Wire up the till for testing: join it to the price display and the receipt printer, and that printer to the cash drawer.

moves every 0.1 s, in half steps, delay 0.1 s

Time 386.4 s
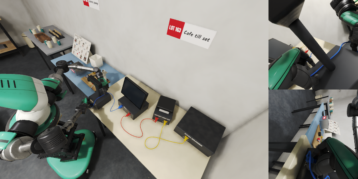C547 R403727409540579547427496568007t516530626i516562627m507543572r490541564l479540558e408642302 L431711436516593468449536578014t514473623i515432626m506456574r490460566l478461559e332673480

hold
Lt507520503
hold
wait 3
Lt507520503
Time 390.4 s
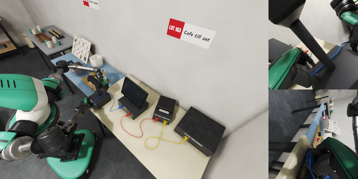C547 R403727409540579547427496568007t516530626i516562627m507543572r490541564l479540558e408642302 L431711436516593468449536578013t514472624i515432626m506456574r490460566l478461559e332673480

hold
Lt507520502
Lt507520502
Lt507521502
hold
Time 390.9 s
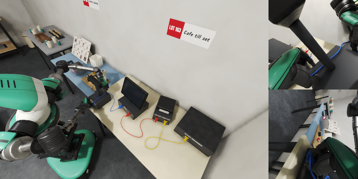C547 R403727409540579547427496568007t516530626i516562627m507543572r490541564l479540558e408642302 L431711436516593468449536578013t514472624i515432626m506456574r490460566l478461559e332673480

hold
hold
hold
Lt507521502
hold
hold
hold
hold
Lt507522502
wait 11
Lt507523502
hold
hold
hold
hold
hold
hold
hold
Rt500508498i501492498
Rt500513496i501487496m500500499r500500499
Rt500518494i502482494m500500497r500500497l500500498
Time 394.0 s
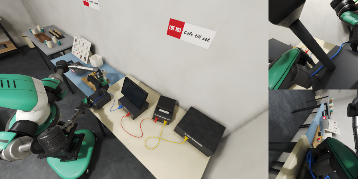C547 R403727409540579547427496568007t516530626i516562627m507543572r490541564l479540558e409642302 L431711436516593468449536578014t514473624i515432626m506456574r490460566l478461559e332673480

Rt501521493i503479492
Rt501522493i504478492m500500497r499500497l500500498
Rt501520494i503479493m500500497r499500497l501501498
Rm500500497l501501498
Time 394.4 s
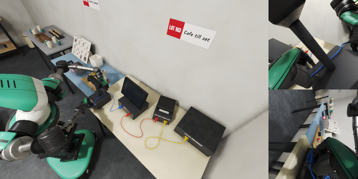C547 R403727409540579547427496568006t515532625i515561626m507543569r490541561l479540556e408642302 L431711436516593468449536578014t514473624i515432626m506456574r490460566l478461559e332673480

Rm500500497r500501497l500501498
Rt502524492i505476491m500500497l500500498 Lt507524502
Rt502528489i505472488r500501497l500500498
Rt502525491i503475490m500501498l500501498
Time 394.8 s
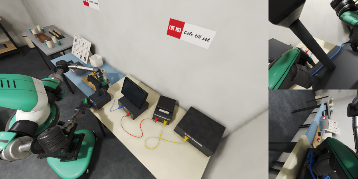C547 R403727409540579547427496568006t515532625i517562627m507543565r490541558l478541553e408642302 L431711436516593468449536578014t514473624i515432626m506456574r490460566l478461559e332673480

R503502502t505519494i495480492m500501498r500501498
Rt507519494r500501499l500501499
Rt505524492i504476491m500501499 Lt507523501
Rt503522493i502478492r500501499
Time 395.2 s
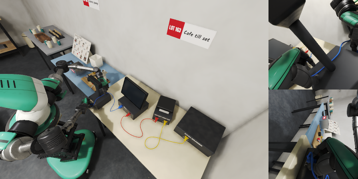C547 R403727409540579547427496568006t513531625i517561627m507544563r490542556l478542551e409642302 L431711436516593468449536578014t514473624i515432626m506456574r490460566l478461559e332673480

Rt503524492i503477491
Rt504527490i505474489
Rt505531488i506470487
Rt505534486i507467485 Lt507522502
Rt505537483i507464482
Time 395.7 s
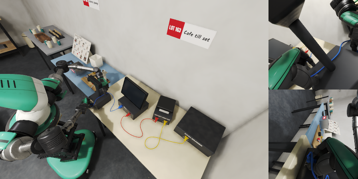C547 R403727409540579547427496568006t514531625i515561626m507545562r490543555l478542551e409642302 L431711436516593468449536578014t514474623i515432626m506456574r490460566l478461559e332673480

Rt506539482i508463480
Lt507522503
hold
hold
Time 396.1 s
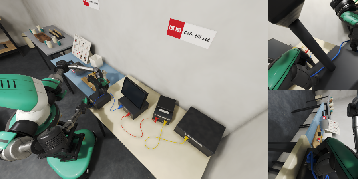C547 R403727409540579547427496568006t513531625i516560626m507545562r490543555l478542551e409642302 L431711436516593468449536578014t514473623i515432626m506456574r490460566l478461559e332673480

Lt507522502
Lt507522502
hold
hold
Lt507521502
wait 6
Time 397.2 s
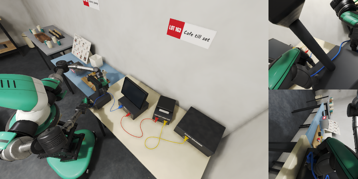C547 R403727409540579547427496568006t513531625i516560626m507545562r490543555l478542551e409642302 L431711436516593468449536578014t514473623i515432626m506456574r490460566l478461559e332673480

hold
hold
Lt507521503
hold
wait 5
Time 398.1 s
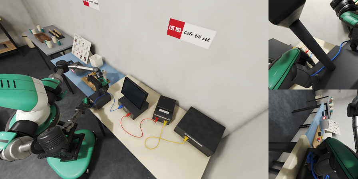C547 R403727409540579547427496568006t512531625i516560626m507545562r490543555l478542551e409642302 L431711436516593468449536578013t514473624i515432626m506456574r490460566l478461559e332673480

hold
hold
hold
Lt507522501
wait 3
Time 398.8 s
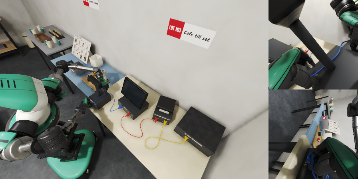C547 R403727409540579547427496568006t512531625i516560626m507545562r490543555l478542551e409642302 L431711436516593468449536578014t514473623i515432626m506456574r490460566l478461559e332673480

hold
Lt507521503
hold
hold
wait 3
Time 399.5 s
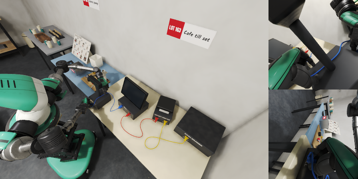C547 R403727409540579547427496568006t511531625i516560626m507545562r490543555l478542551e409642302 L431711436516593468449536578014t514473624i515432626m506456574r490460566l478461559e332673480

hold
hold
Lt507521502
hold
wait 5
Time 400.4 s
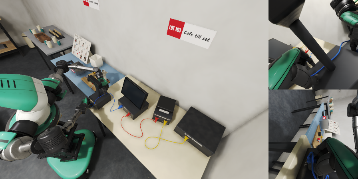C547 R403727409540579547427496568006t511531625i516560626m507545562r490543555l478542551e409642302 L431711436516593468449536578014t514473623i515432626m506456574r490460566l478461559e332673480

hold
hold
hold
hold
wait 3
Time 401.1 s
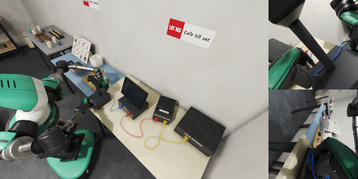C547 R403727409540579547427496568006t510531625i516560626m507545562r490543555l478542551e409642302 L431711436516593468449536578014t514473623i515432626m506456574r490460566l478461559e332673480

hold
hold
hold
hold
hold
